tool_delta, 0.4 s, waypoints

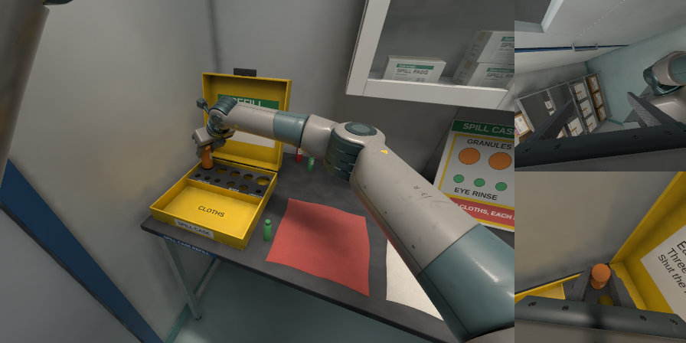R -197 403 676, -42 77 48, 75 0 66, 41. L -291 -158 -105, -22 73 -64, 37 67 64, 128. Base. Head -2 36. Camera 508, 0 59 81, 100 0 0

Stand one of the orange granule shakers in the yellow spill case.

R494501504500500500497 B500500500
